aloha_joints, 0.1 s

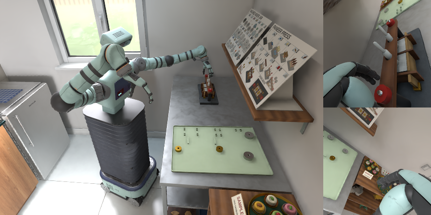R joints 113 92 -58 100 136 -118 77, 456 -325 437, 0 0 -100, 100 0 0, 81, tips 13 -10 103, 18 89 104, 3 90 105. L joints 39 73 5 46 120 -103 -27, 491 627 124, 0 -1 -100, -88 48 -1, 63, tips 13 -2 105, 20 -77 106, 5 -77 105. Torso joints 233. Base. Camera 868 -914 874, -39 72 -57, 89 45 -4
[0.676, 1.266, 0.093, 0.799, 2.092, -1.797, -0.472, 0.78, 0.013, -0.002, 0.105, 0.020, -0.077, 0.106, 0.005, -0.077, 0.105, 1.974, 1.603, -1.016, 1.744, 2.381, -2.052, 1.337, 1.00, 0.013, -0.010, 0.103, 0.018, 0.089, 0.104, 0.003, 0.090, 0.105, 0.233, 0.000, 0.000, 0.000]

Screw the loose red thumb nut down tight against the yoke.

[0.671, 1.268, 0.093, 0.807, 2.091, -1.794, -0.469, 0.78, 0.013, -0.002, 0.105, 0.020, -0.078, 0.105, 0.005, -0.077, 0.106, 1.975, 1.603, -1.016, 1.745, 2.381, -2.052, 1.337, 1.00, 0.013, -0.010, 0.103, 0.018, 0.089, 0.104, 0.003, 0.090, 0.105, 0.233, 0.000, 0.000, 0.000]
